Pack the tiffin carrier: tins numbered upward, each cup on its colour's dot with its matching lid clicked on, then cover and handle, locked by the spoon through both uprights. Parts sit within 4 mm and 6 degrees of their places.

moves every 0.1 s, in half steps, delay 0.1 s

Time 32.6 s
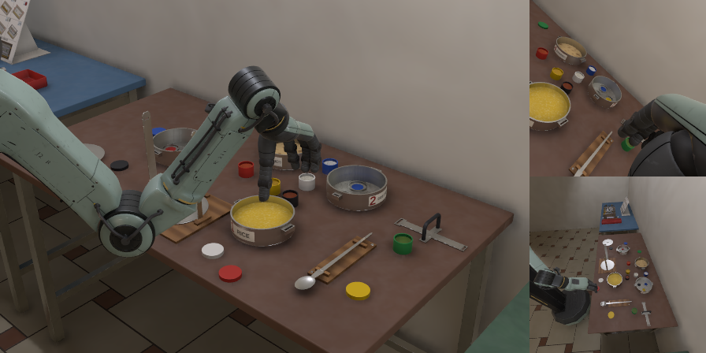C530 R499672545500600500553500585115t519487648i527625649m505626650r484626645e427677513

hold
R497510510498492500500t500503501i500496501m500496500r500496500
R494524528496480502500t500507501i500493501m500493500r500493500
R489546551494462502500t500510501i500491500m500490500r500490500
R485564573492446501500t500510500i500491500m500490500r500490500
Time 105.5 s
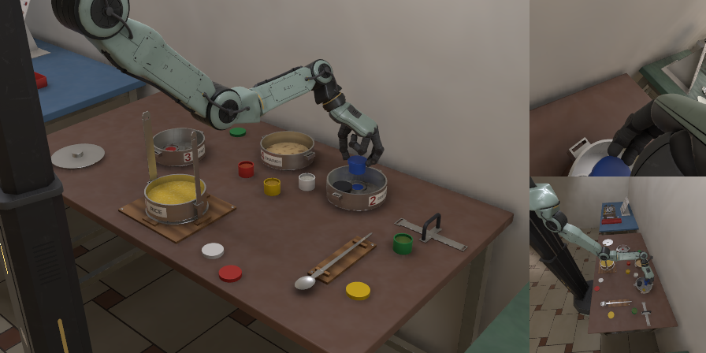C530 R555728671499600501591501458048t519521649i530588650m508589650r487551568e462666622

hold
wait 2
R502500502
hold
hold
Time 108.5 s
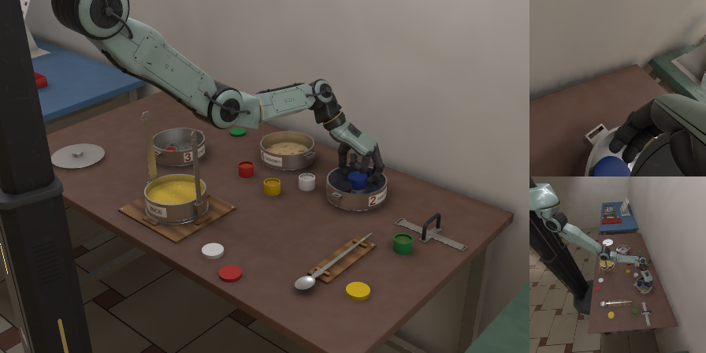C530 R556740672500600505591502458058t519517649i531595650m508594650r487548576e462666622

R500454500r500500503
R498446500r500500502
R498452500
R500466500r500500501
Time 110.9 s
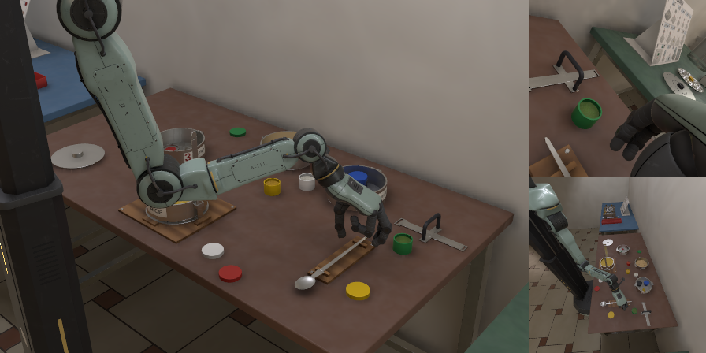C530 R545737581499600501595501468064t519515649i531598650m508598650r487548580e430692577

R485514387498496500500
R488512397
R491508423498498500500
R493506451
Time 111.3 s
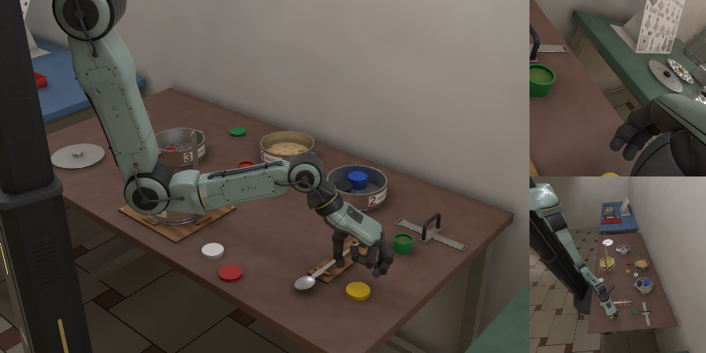C530 R542740559499600501596501471064t519515649i531598650m508598650r487548580e427693573

R495504478
hold
hold
hold
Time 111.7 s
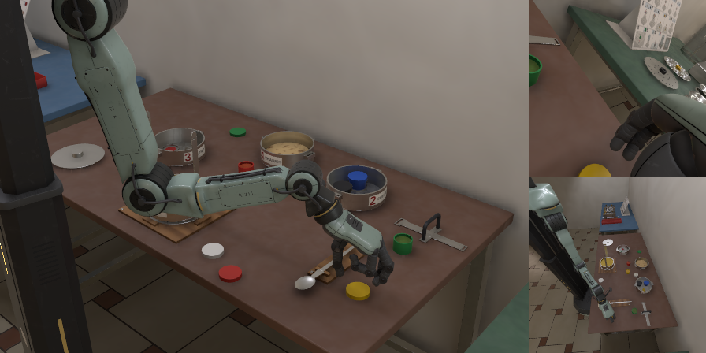C530 R541740556499600500596501471064t519515649i531598650m508598650r487548580e427693573

R502516502t500501500i500499500m500498500
R502532502t500504500
R500536502t500501500
R500534500i500499500
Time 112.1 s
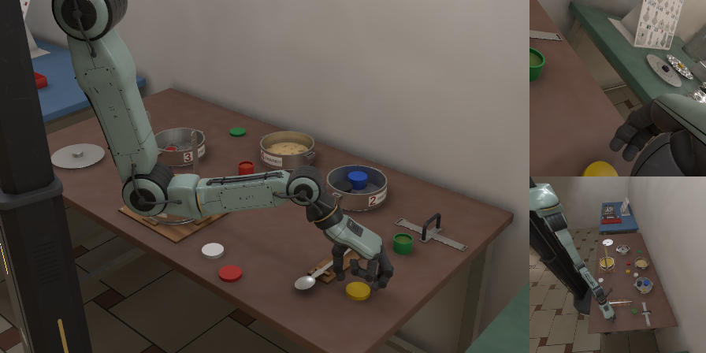C530 R541746556499600500596501471060t519517649i531597650m508596650r487548580e427693573

R500528500
R500522500
R500514500
hold
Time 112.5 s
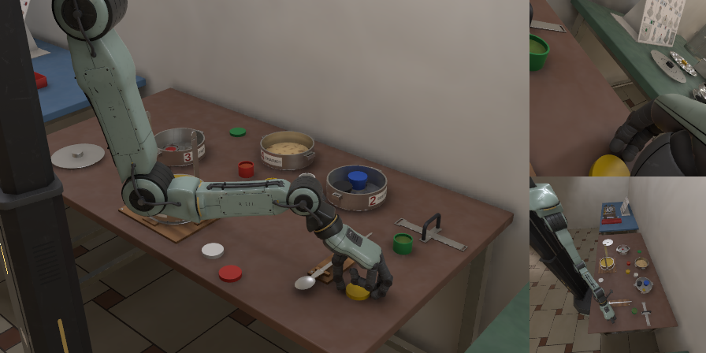C530 R542750556500600500596500471060t519516649i531595650m508596650r487548580e427693573

Ri500501500
Rt500501500i500498500m500498500
Rt500505500i500495500m500495500
hold
Rt500505500i500495500m500495500
Rt500504500i500495500m500495500
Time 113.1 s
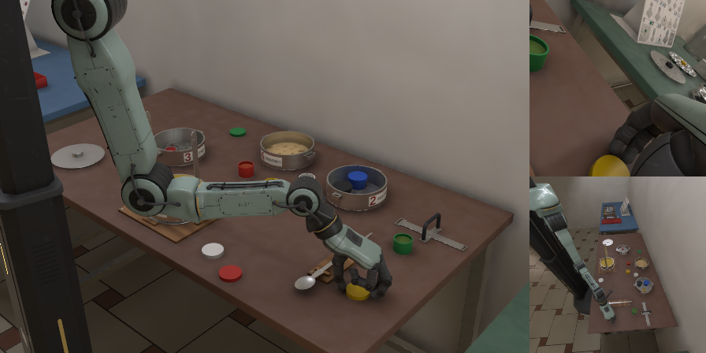C530 R542750556500600500596500471054t519519649i531593650m508591650r487548580e427693573

Rt500505500i500494500m501495500
Rt500500499i500494500m501501500
Ri500494500
Rt500502500i500498500m500498500
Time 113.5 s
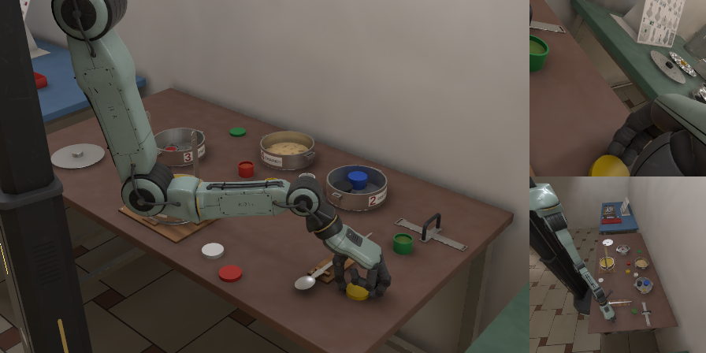C530 R542750556500600500596500471051t519519649i531589650m509590650r487548580e427693573

Rt501508500i500497499m500495499r500500499
Rt501512499i499495499m499494499r500500496
hold
Rr500500496
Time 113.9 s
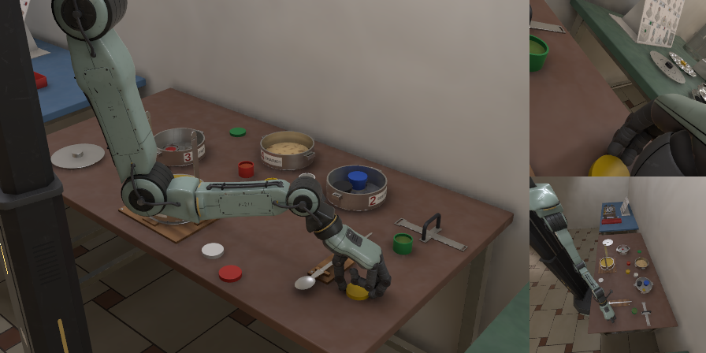C530 R542750556500600500596500471049t519520649i531588650m508588650r487549577e427693573

Rm500495499r500500497
Rr500500497
Rr500500497
Rr500501497
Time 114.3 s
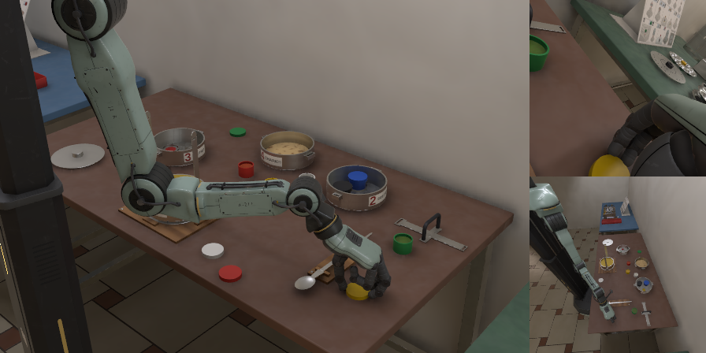C530 R542750556500600500596500471049t519521649i531588650m508588650r487549573e426693573

R498502500
R498486502r500501497
R495468510500498502500
R486458531500486500500
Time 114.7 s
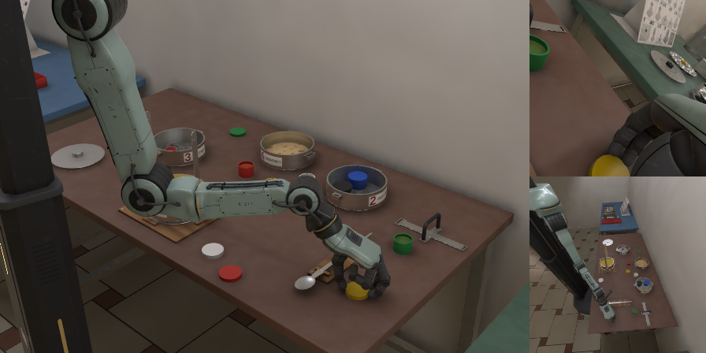C530 R541748556499600500596501471049t520521649i531588650m508588650r487550569e426693573

R472460558500472500500t500509499r499502499
R461466586500456502500
R453474605502444502500
R451484613502440500500
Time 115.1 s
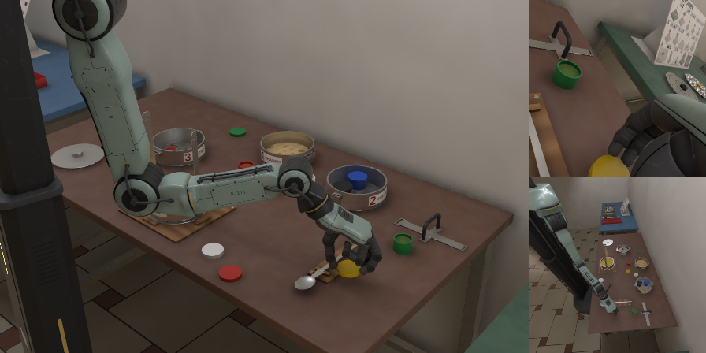C530 R533739574499600499600501502049t519521649i530588650m508588650r486552568e419694575

R453490615502442500500
R453492617502446502500
R454494619502448502500
R456494620502448502500
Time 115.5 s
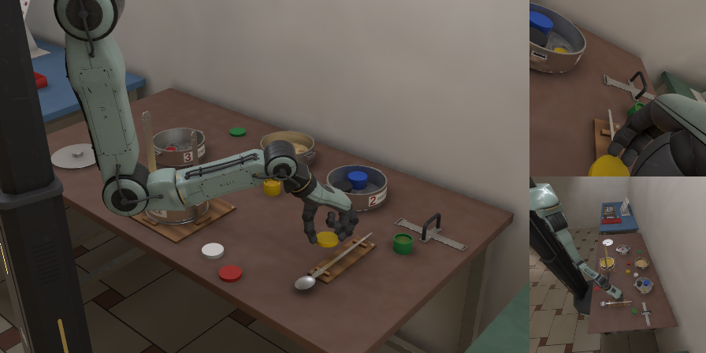C530 R524737597500600498592501538049t519521649i530588650m508588650r486552568e414694576

R456494620502448502500
R457492618504448502500
R455492617504448502500
R452494619504448500500
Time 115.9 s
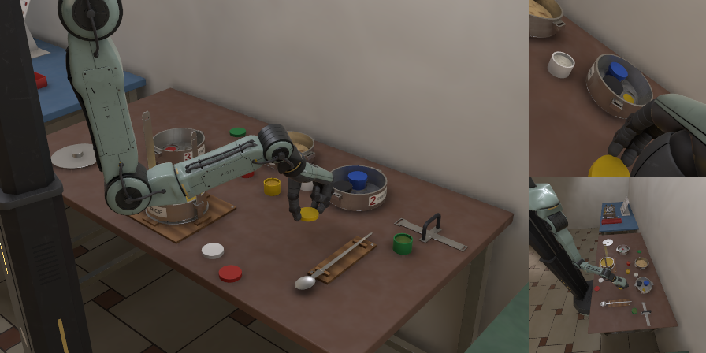C530 R514736623500600498570502571049t519521649i530588650m508588650r486552568e416694578

R451494617502446500500
R451492617502446502500
R453494617502446502500
R455494611504448502500
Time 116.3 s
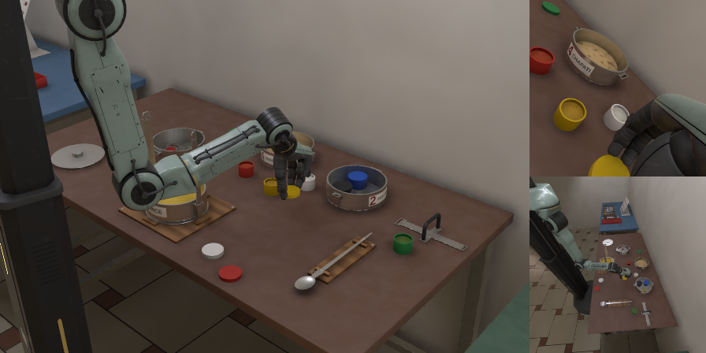C530 R502734652501600498532502595049t519521649i530588650m508588650r486552568e423693583

R458494600504454502500
R469494574502466502500
R479496549502476502500t499510499i500495499
R488498525
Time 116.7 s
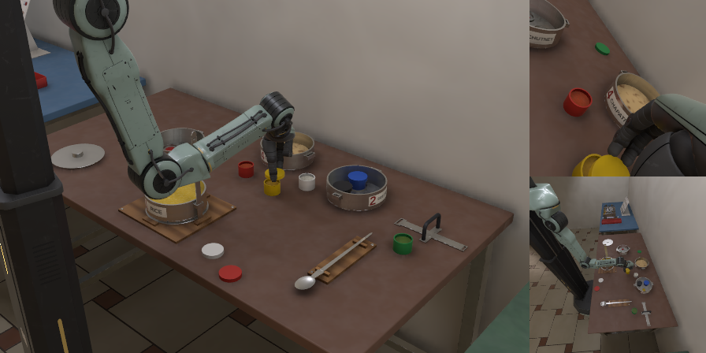C530 R495733669500600498505502600049t519521649i531588650m508588650r486552568e430691590

hold
R500500500502500500500
hold
R502504500
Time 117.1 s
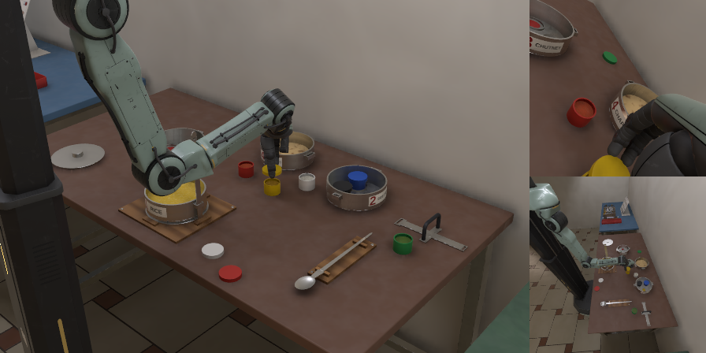C530 R495733669500600499503501600049t518521649i531588650m508588650r486552568e430691590

R502522500
R500540500
R498542500
R500536500
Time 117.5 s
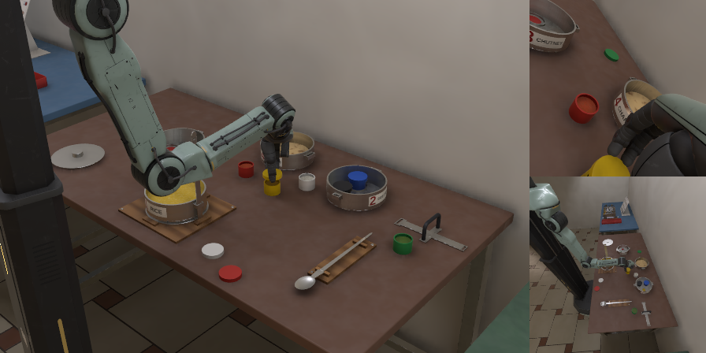C530 R495739670500600499503501600049t518521649i531588650m508588650r486552568e429691590

R500530500
R500524500t502510498
R498516500
hold
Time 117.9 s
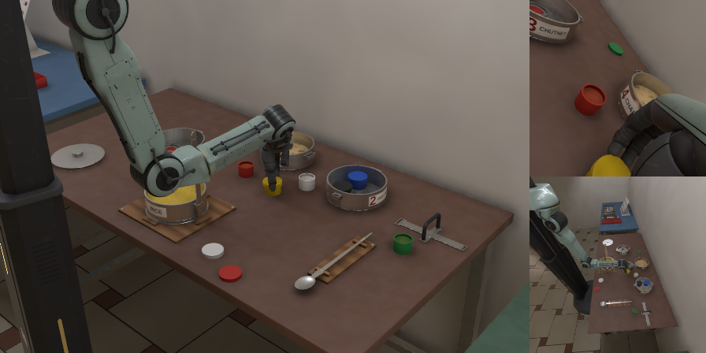C530 R495744670500600500503500600049t518520648i531587650m508588650r486552568e429691590

hold
hold
Rt502515499i499494499m500494498
Rt503526496i498488498m500489497r501499501
Rt505539490i498482496m500483494
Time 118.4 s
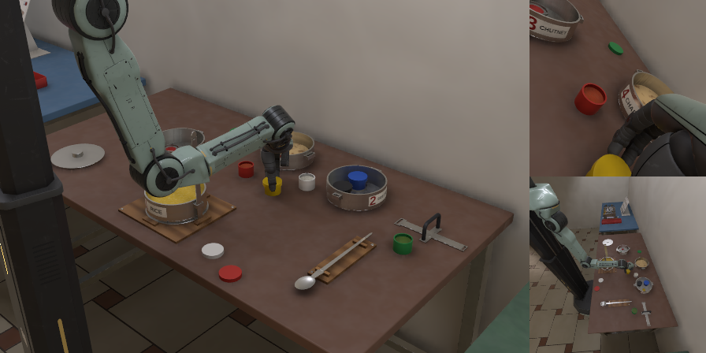C530 R495744670500600499504501600048t518521648i531587650m508587649r486551568e429691590

Rt505540489i498481495m500482494
R498516500r500501499
R498522500t505539490
R498524500
R498528498
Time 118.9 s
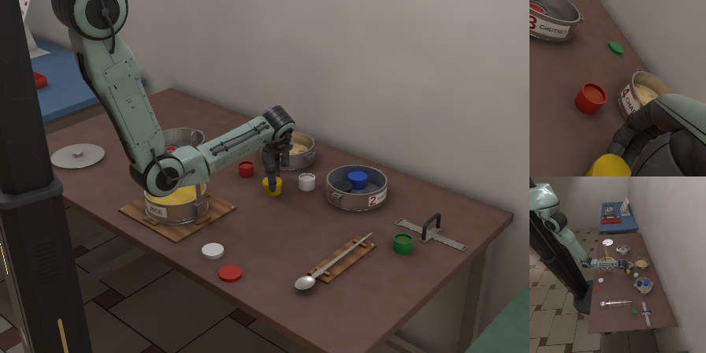C530 R495744670501600500504500600047t518521648i531586649m508586649r487552568e429691590

hold
hold
R496524498
hold
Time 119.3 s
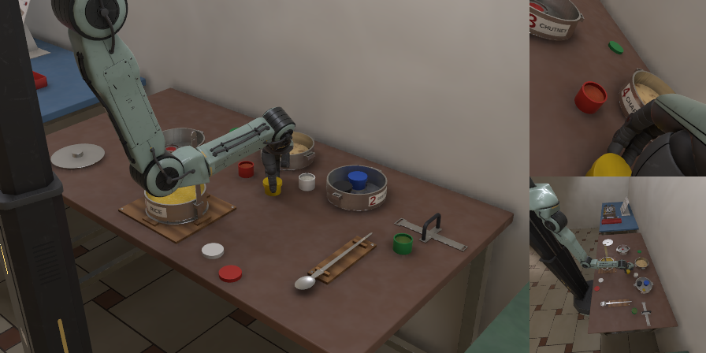C530 R495745670501600500503500600047t518520648i531586649m509586648r487552568e429691590

hold
R496510498t504533492i498486497m499487497
R496496498t503526495i499489498m499490498
R498484498t503522497i499491499m499492499
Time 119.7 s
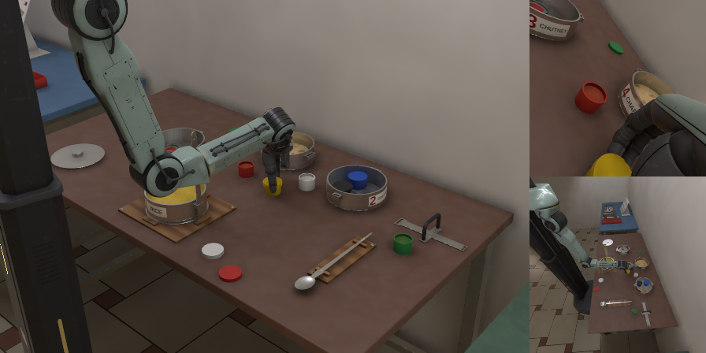C530 R495744670500600500503500600047t518520648i531587649m508586649r487552568e429692590

R498474498t503518497i499492499m500493498
R500478500t502516498i499492499m500493498
Rt501514498i499493499
Rt501512499m500494499
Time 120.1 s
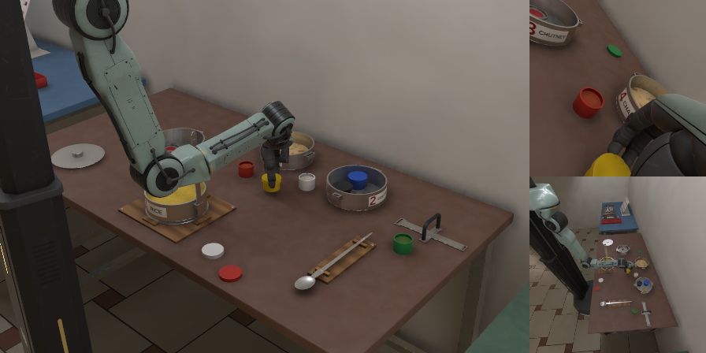C530 R495741669500600499503501600048t519520649i531588650m508587650r487552568e429692590

hold
Rt501512499m500495499
Rt500511498i499494499
R504496498
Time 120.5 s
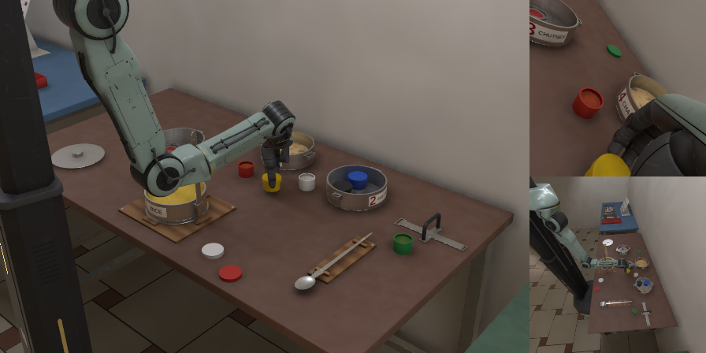C530 R495741670500600499503501600049t519520649i531588650m508587650r487552568e429691590

R520486493500502500500
R543474489500504500500
R567460484500508500500
R587452481500510500500t501510499
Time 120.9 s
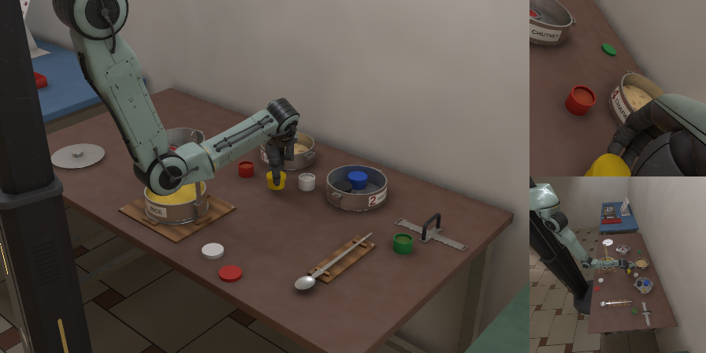C530 R501737668500600499506501600049t518520649i531588650m508587650r487552568e435690592

R599452480498508500500
R605456483498508500500t500510499
R609464485500512500500
R613474485500520500500
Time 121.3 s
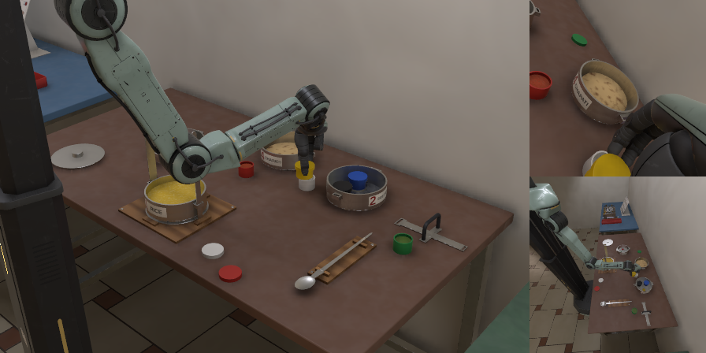C530 R527726663499600499514501599049t518520649i531588650m508587650r487552568e452683596

R613488481500528498500
R610500475500534498500
R600512468500536498500
R588518465498536496500
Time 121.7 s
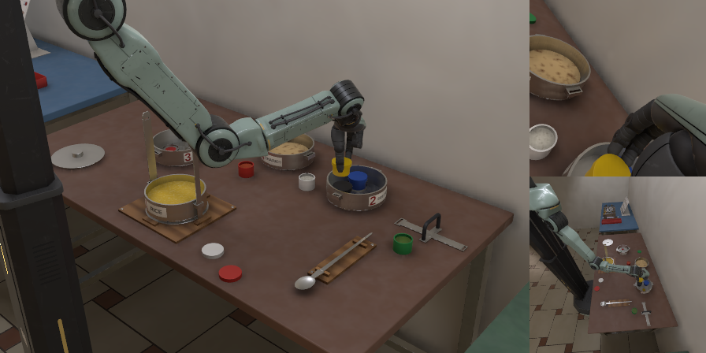C530 R548725659498600499534501594049t518520649i531588650m508587650r487552568e465675597

R564516474500528496500
R541510485500518498500
R516506493
hold
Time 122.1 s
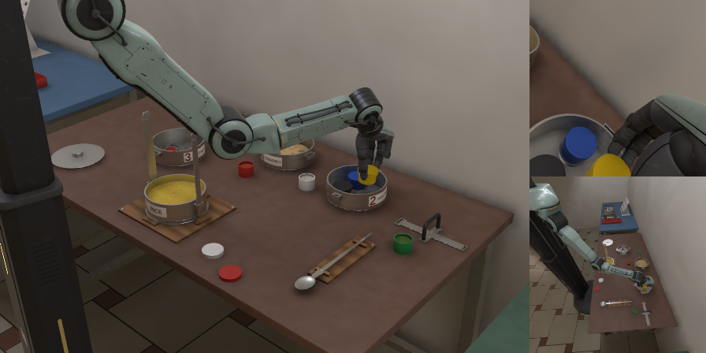C530 R561728654498600499551502586049t518520649i531588650m508587650r487552568e470671597

R498500500500502498500
R500500500500502498500
R500500500500500498500
hold
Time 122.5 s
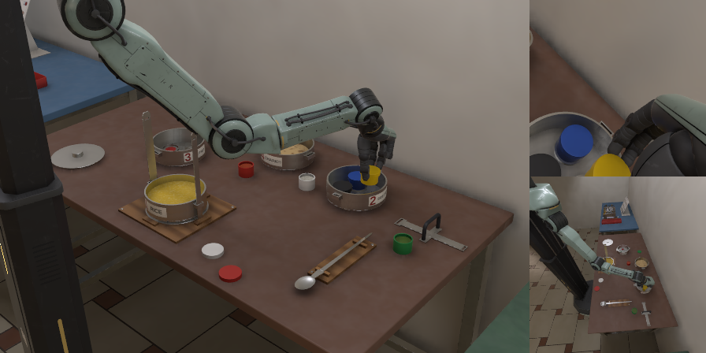C530 R561728654499600499551501586049t518520649i531588650m508587650r487552568e469672597

hold
R498522502502500496500
R498544502504500494500
R498556502
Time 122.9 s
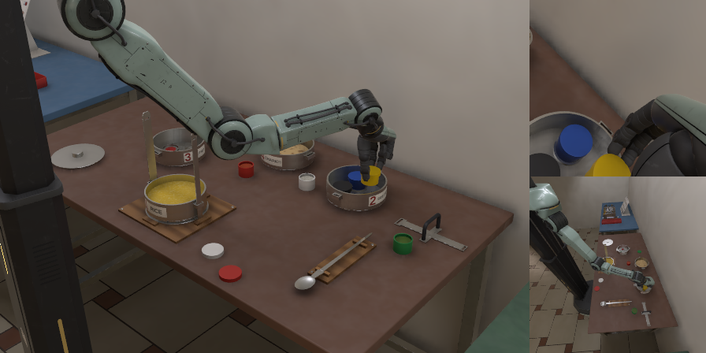C530 R561732654501600500551499586049t518520649i531588650m508587650r487552568e468673596

R500552500502500498500
R500542500
R500526500500500498500
R500510500
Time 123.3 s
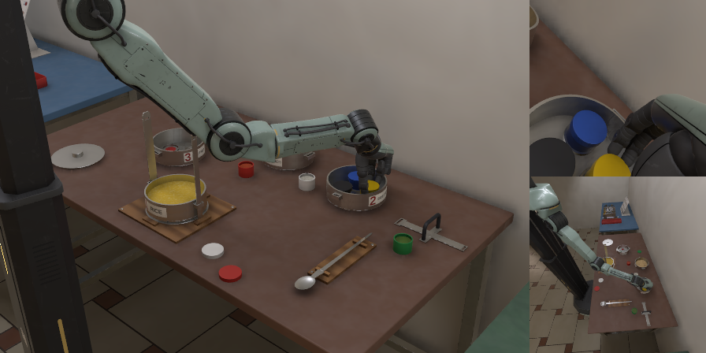C530 R561742654502600502551497586049t518520649i531588650m508587650r487552568e468673596

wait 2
Rt500505500i499497500m500497499
Rt501500500i500499500m500499500
Rt500499500i500501500m500501500
hold
Ri500501500m500502500
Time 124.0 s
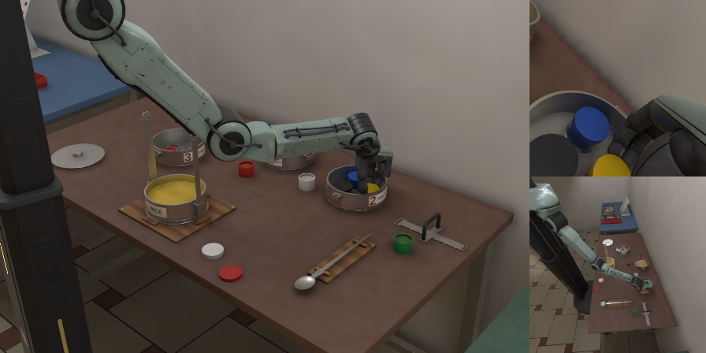C530 R561742654503600502551497586053t518518649i531589650m508589650r487552568e468673596

Rt500499500i500502500
Rt500497500i500504500m500504500
Rt500496500i500503500m500503500
Rt500499500i500503500m500504500r500499503
Rt501501500r500498505
R500492500t501502500m500503500
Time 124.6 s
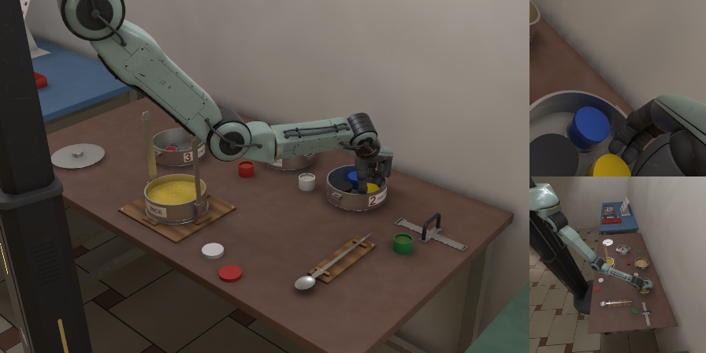C530 R561742654503600502551497586059t518515649i531594650m508593650r487551570e468673596

R500478500
R500460500m500502500
R500448500t501501500m500500499r500499503
R500448500m500499500r500499505
